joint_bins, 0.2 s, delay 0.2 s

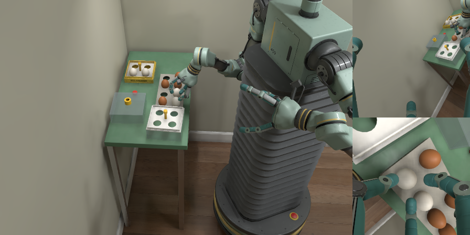R joints 0 12 1 129 51 -130 137, 408 -294 88, 43 -13 -89, 2 -99 15, 42, tips 0 -29 146, 25 15 146, -25 14 147. L joints -6 65 35 136 -79 63 -138, 366 249 483, 51 -83 -21, -86 -48 -17, 142, tips 0 82 147, 71 -41 147, -71 -41 147. Torso joints 481. Base. Camera 836 913 1217, -23 -67 -71, -94 34 -1

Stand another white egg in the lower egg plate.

124 132 123 119 116 150 121 76 128 128 128 128 128 128 128 128 128 128 128 128 128 128 128 128 255 128 128 128 128 128 128 128 128 128 128 128 128 128
